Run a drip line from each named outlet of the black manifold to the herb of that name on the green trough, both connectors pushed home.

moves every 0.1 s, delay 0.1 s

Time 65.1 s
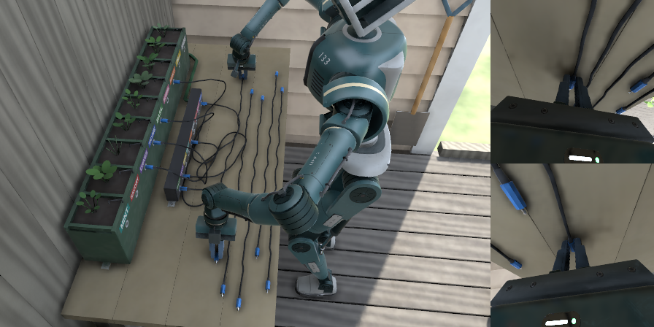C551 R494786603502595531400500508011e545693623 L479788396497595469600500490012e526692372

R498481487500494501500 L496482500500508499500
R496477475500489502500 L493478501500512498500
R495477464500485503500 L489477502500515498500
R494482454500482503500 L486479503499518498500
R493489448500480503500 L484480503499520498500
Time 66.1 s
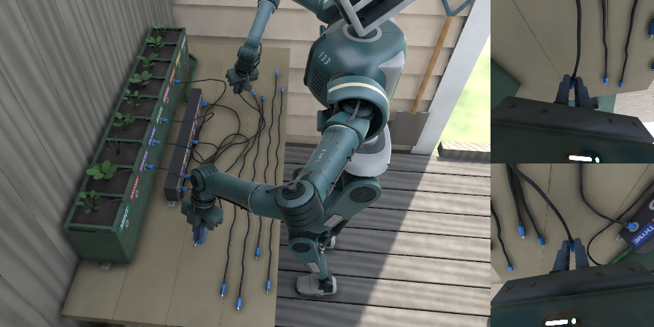C551 R489774563478595524411491455011e530690614 L466769398486595471579493440012e528686371

R488500444497480503500 L478486503498520498500
R485500445497480503500 L478488504498520498500
R485500447497480503500 L478488504498520499500
R484500446497480503500 L477488504498520499500
R484500446497480503500e479502467 L477488503498520499500
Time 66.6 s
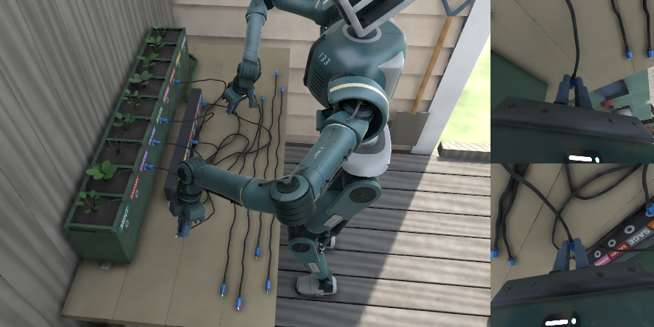C551 R483774534467594510434484427011e516693598 L455762400479594474552488416012e525685373

R484500446497480502500e481499468 L477488504498520499500
R483500446496479502500 L477488504498520500500
R483501447496480502500 L478490505498520500500
R483503448496480501500 L478492505497520500500
R481509454496481501500 L478498506497519500500
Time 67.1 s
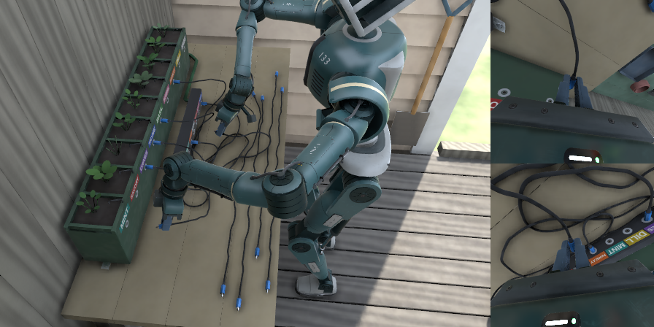C551 R475774506463593492464478409011e507694581 L443756402472594480519485403012e521683376

R479514461497482501500 L478505507497519500500
R478515472497486501500 L479509507498516500500
R479514481498489501500 L481510506499512500500
R482509491498494501500 L484507504499507500500
R486505497499497500500 L487503501
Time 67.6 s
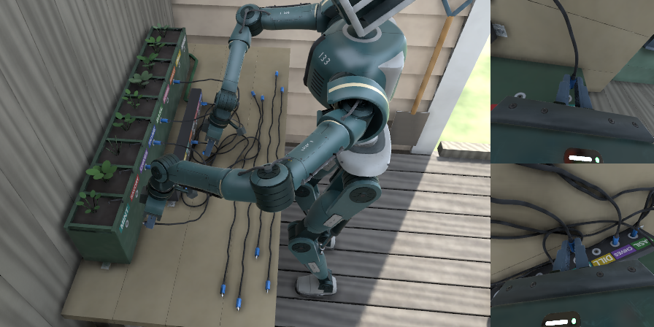C551 R464781490466592478489474404011e503700568 L433759405468593485492481402012e515684381

R491502501 L492500500
R495501502 L496500500
hold
hold
L500500499
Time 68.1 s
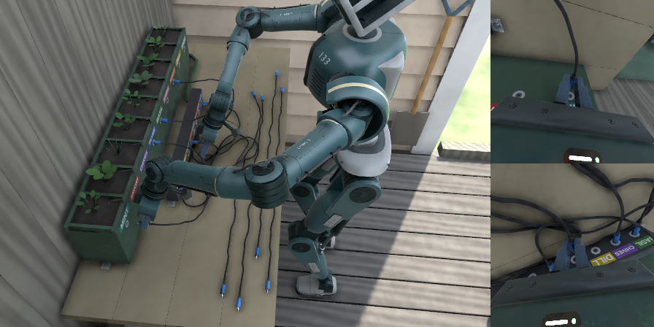C551 R461782490467592477491473404011e503701567 L429760405467593485491481402012e512684383

hold
hold
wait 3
R496500501 L496500500500501499500
R491500502 L491499499
R487500503499499499500 L487499499500501498500
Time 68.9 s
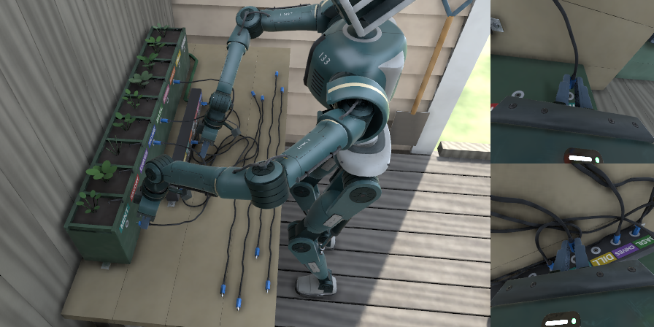C551 R460782490467592477490473404011e503701567 L429760405468593485491481402012e512684384

R485501504499499498500 L485499499
R484501504 L484499500
R485500502 L485500501
R486500502 L485500501
R482500502 L483500502
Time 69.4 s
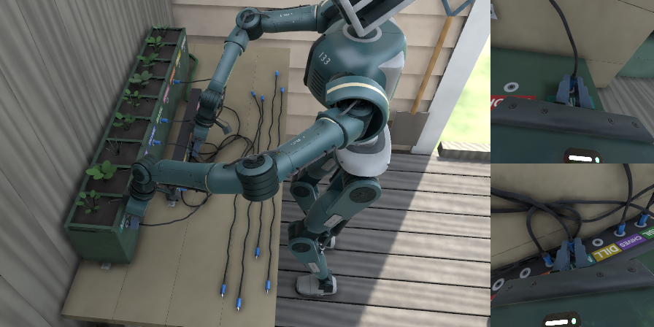C551 R454782492469592476491472404011e503702566 L422759404470594485490481402012e507685389

R481500502 L483501502
R482500502
R488500501 L489500501
R493500501 L493500501
R497500501 L498500501
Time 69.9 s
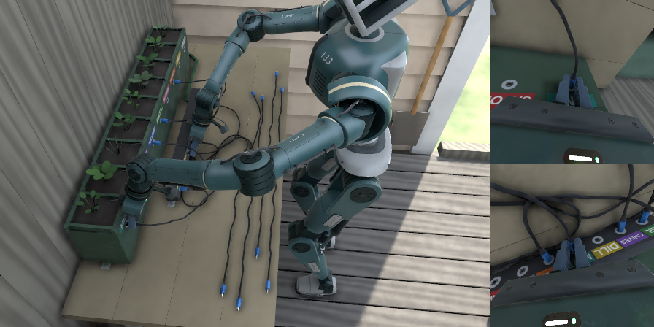C551 R452782492471593476491473404011e503703564 L421759404472595484490481402012e504686392

R501500500 L501500500
L501500501
L501500501
hold
hold
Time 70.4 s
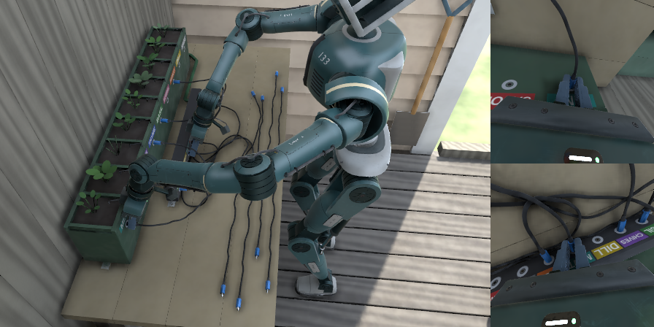C551 R452782492469592476491472404011e503702566 L421759404469594485490481402012e506686390

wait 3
R502499500
hold
hold
L498500501500500499500
L495500501
L489500501500501499500
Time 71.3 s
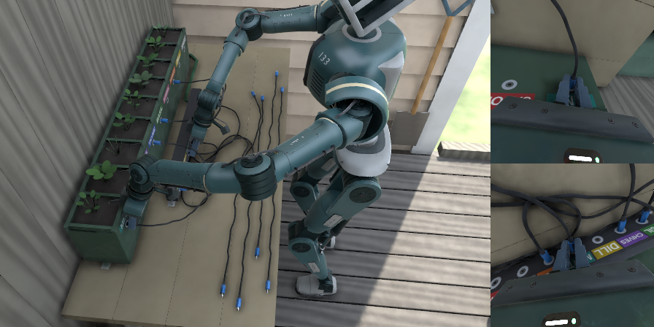C551 R452782492468592476491472404011e503702566 L421759404470594485490481402012e506686390

L484501502
L482501501
R503499500
L488500500e499498501
L494500500e502495496
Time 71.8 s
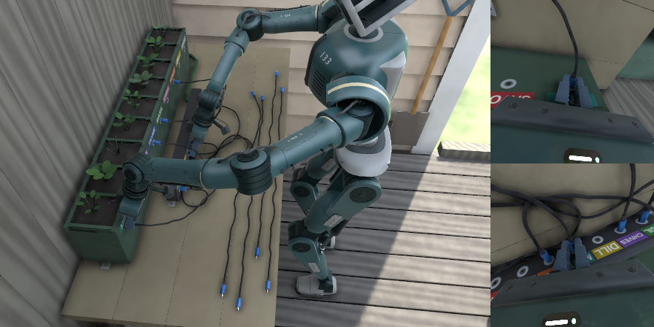C551 R452782492468592476491472404011e503702565 L420759404475596484489481402012e503687394

L499500500
L502500500
L503500500
L502499501
L502499501
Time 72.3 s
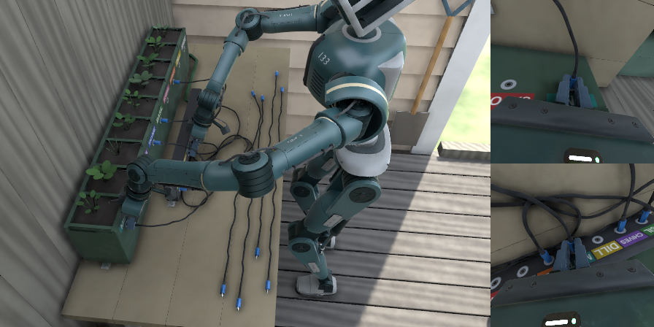C551 R452782492468592476491472404011e503702566 L420760404470594485489481403012e505685391

hold
hold
R502499501500500500515 L503499501500500499514
hold
L502499500
hold
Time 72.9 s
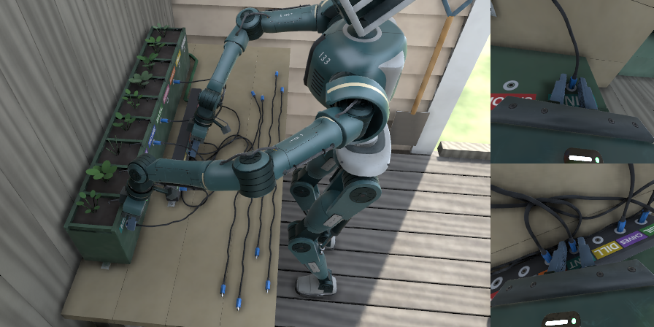C551 R453782492468592476491472404026e503702566 L421759405471594485489481403026e505685391

R500500500 L500499499
R502497500 L502496500500500501500
R506490503501501501500 L505491500500499502500
R512483507501503501500 L510486500501497502500
R520479513502506501500 L517482497501493502500
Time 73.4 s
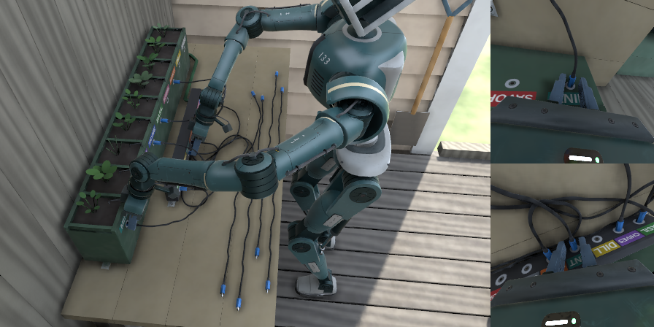C551 R454779493467592477490473404026e503700567 L422757405469594485490481402026e506684389

R528478520503511500500 L523482493501488502500
R533480527503516500500 L527487489502484501500
R534486535504518499500e507482526 L529494486503481500500
R531493542504519498500 L529502485503480500500
R528499547504520498500 L528508484502479500500
